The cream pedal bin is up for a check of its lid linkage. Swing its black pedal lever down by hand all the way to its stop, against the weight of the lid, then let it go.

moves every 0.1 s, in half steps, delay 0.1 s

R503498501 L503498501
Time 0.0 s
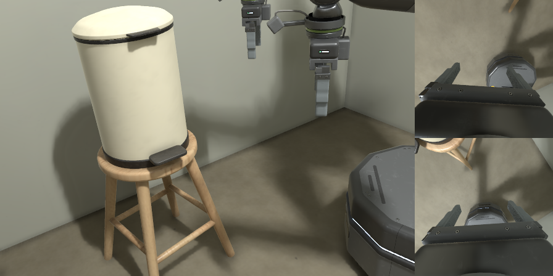C529 R527581517500600500523500597110e599514525 L550580424500600500522500597110e620531407

R503500501 L503500501
R503508501e496506502 L503508501e496510502
R501518502e496518502 L501518502e496520500
R501526502e496528502 L500526500e496530500
R501534502e496534502 L500534500e496536500
R503542501e496538502 L503542501e498540501
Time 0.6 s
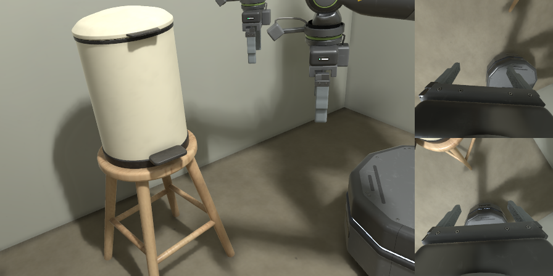C529 R527585517500600500523500597110e599518525 L550585424500600500523500597110e620535407

R503548501e495538503 L503548501e499542503
R503546501e495538503 L503546501e497542504
R503542501e495538503 L501542502e497542504
R503540501e495538503 L501540502e496540502
R501536502e496538502 L501536502e497540499
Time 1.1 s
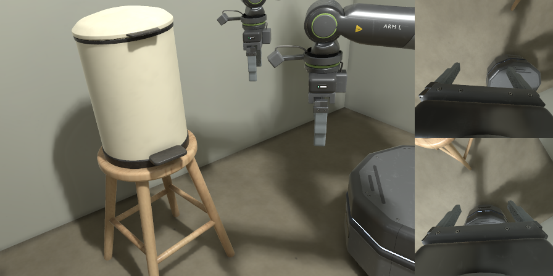C529 R527598517500600500523500597110e599529525 L550598424500600500523500597110e621546407

R501536502e496538502 L503536501e497540499
R503540501e496538502 L502538499e498540501
R503538501e496538502 L502538499e496540502
R503538501e496538502 L501540502e496540502
R503538501e496538502 L501538502e496540502
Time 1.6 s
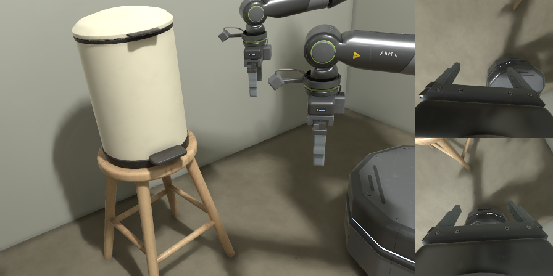C529 R527609517500600500523500597110e599540525 L550609424500600500523500597110e621557407

R503540501e496538502 L501538502e498540501
R500538500e496538502 L503536501e497540499
R500538500e496538502 L503538501e498542501
R503538501e496540502 L502540499e498540501
R503538501e498538501 L500540500e496540502
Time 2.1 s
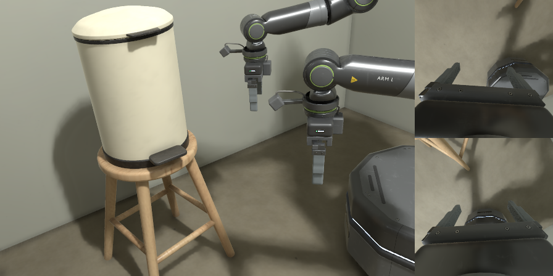C529 R527621517500600500523500597110e598552525 L550620424500600500523500597110e621569407

R503538501e496538502 L501538502e496540502
R501536502e496538502 L501536502e498540501
R501536502e496538502 L503536501e497540499
R502540499e496538502 L502538499e498540501
R502540499e496538502 L500538500e498540501
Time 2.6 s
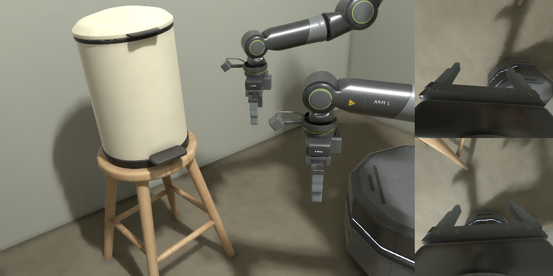C529 R527632517500600500523500597110e599563525 L550631424500600500523500597110e621580407

R501538502e496538502 L500538500e496540502
R501534502e498540501 L501536502e498540501
R503528501e500540500 L501528502e497540499
R503518501e500532500 L501518502e496530497
R502508499e498514501 L502508499e497516499
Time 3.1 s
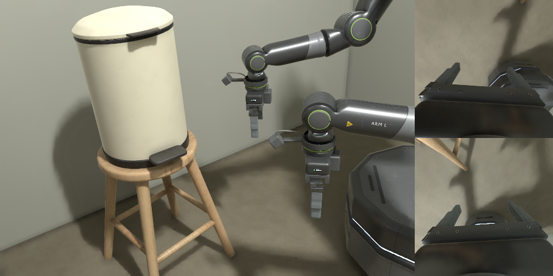C529 R527642517500600500523500597110e599574525 L550642424500600500522500597110e620591407

hold
hold
R501500502
hold
hold
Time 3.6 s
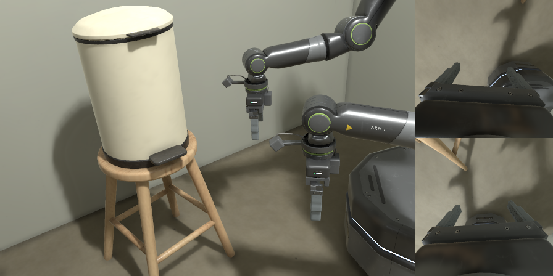C529 R527643517500600500523500597110e599576525 L550643424500600500522500597110e620593406

L478492510501502506460
L455482521504504514460
L430474531507506519460
L416470538508508521500
L409466541508508523500
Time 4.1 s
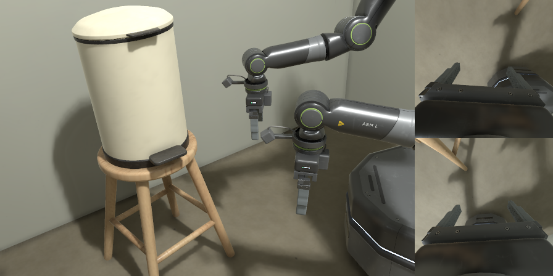C529 R527643517500600500523500597110e599576525 L540640428492600503525499597110e615593408

L409466541509508524460
L411466540510508526460
L411464542510506526460
L411464542509506524460
L409464541508508525460
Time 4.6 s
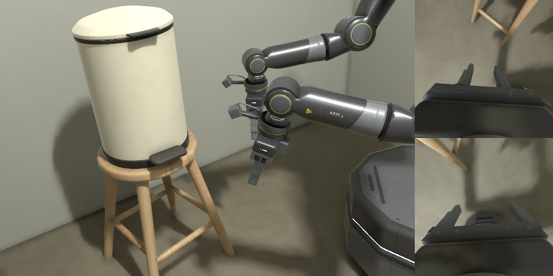C529 R527643517500600500523500597110e599576525 L515631439470595513533497594040e601591413

L411464540508508525500
L411462540509508524500
L411462540509508524500
L412462539508508525500
L413462541508508525500
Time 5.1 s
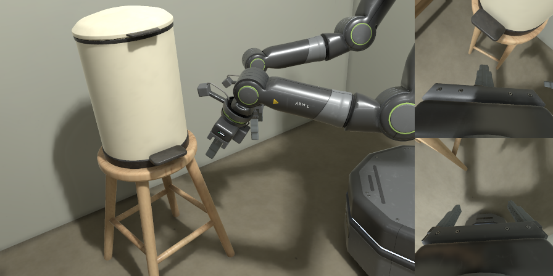C529 R527643517500600500523500597110e599577525 L489621451451584524541498591000e586586419

L415464540509508524500
L430470531507506519500
L452476520504504514500
L476486511
L495496504502500504500
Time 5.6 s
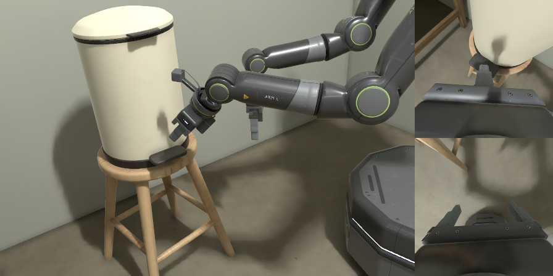C529 R527643517500600500523500597110e599577525 L468613460438572532547500588000e573579424

L503498501
hold
hold
hold
L503496501
hold
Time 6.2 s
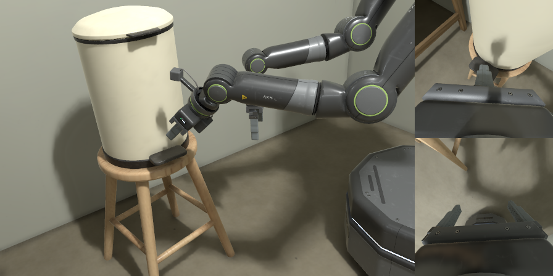C529 R527643517500600500523500597110e599577525 L468613460437570533547500588000e573579424

hold
hold
L492512506
L482528513
L482536513
L486536509
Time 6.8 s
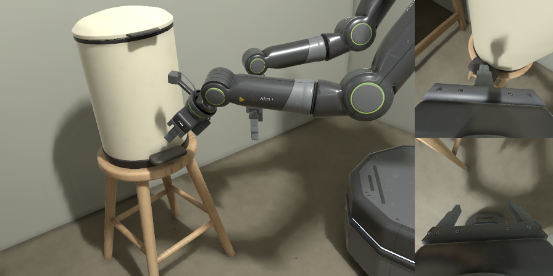C529 R527643517500600500523500597110e599577525 L465616462437570533547500588000e571578426

L494530505
L499522503
L503516501
L503514501
L502516499
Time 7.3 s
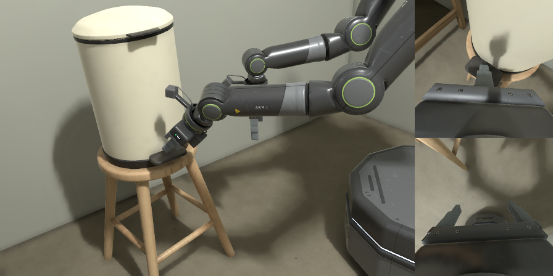C529 R527643517500600500523500597110e599577525 L463624463437570533547500588000e569576429

L502518499
L504524500
L506532499
L508536498
L509538496
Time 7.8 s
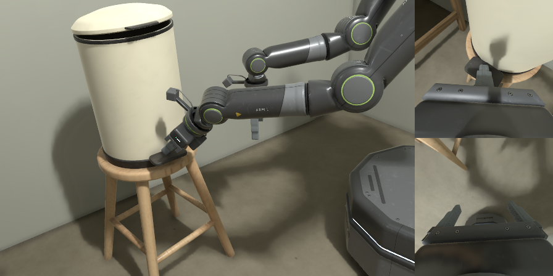C529 R527643517500600500523500597110e599576525 L462625463435569534547501588000e568575429

L510540498
L510538498
L510538498
L510536498
L510534498
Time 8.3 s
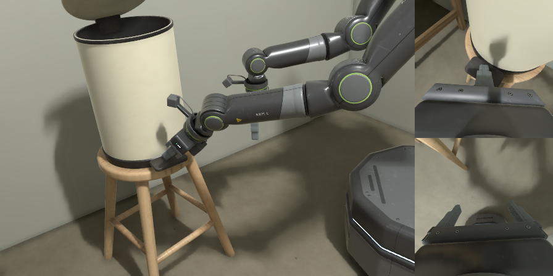C529 R527643517500600500523500597110e599576525 L462629463435568534547500588000e567575430

L510532498
hold
hold
hold
L511512495
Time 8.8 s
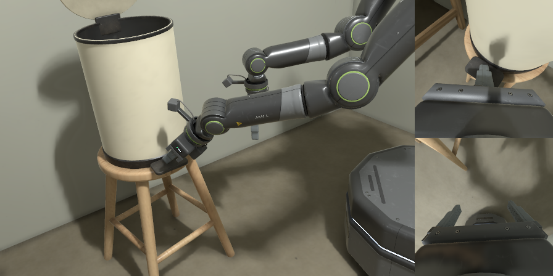C529 R527643517500600500523500597110e599576525 L462632464435568534547500588000e566574431

L511504495
L512492497
L508480498
L503468501
L503468501
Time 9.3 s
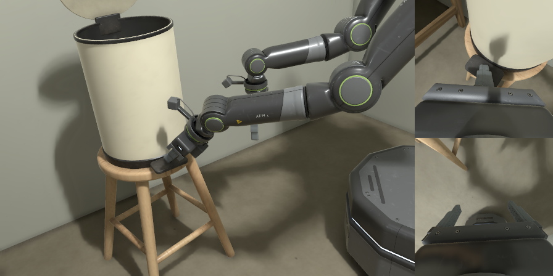C529 R527643517500600500523500597110e599577525 L463630463437570533547500588000e568576430

L503468501
L504466498500500500540
L509462491500500500540
L517456481500500500540
L529446468500500500540
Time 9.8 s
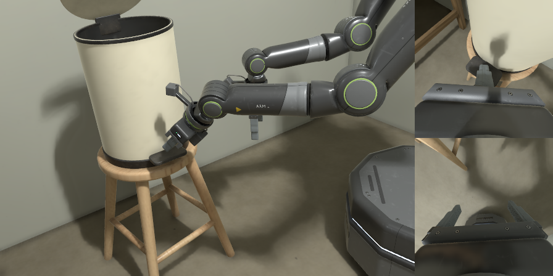C529 R527643517500600500523500597110e599577525 L464621462437570533547500589000e570577427

L540438459500500500540
L547438454500500500540
L548440453500500500540
L550442452500500500540
L551446454500500500540
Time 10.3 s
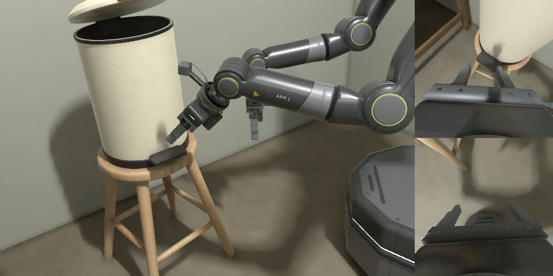C529 R527643517500600500523500597110e599577525 L475605451437571533546500589066e578581414

L544456462500502500529
L531470472
L516484486
hold
hold
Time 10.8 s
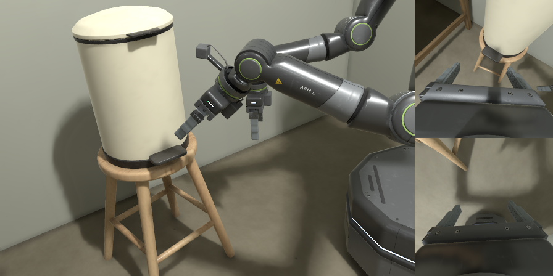C529 R527643517500600500523500597110e599577525 L484595441437571533547500588110e584581401

hold
hold
hold
hold
hold
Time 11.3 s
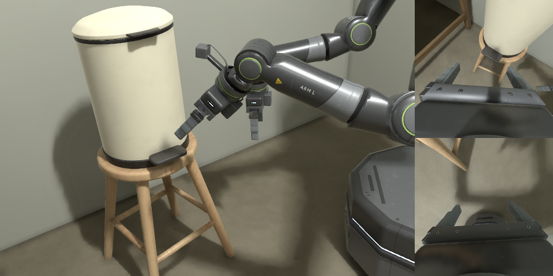C529 R527643517500600500523500597110e599577525 L484595441437571533547500588110e584581401

hold
hold
hold
hold
hold
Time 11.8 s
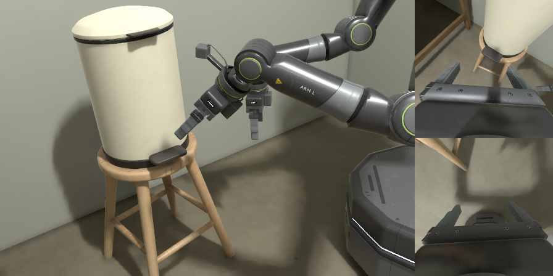C529 R527643517500600500523500597110e599577525 L484595441437571533547500588110e584581401

done
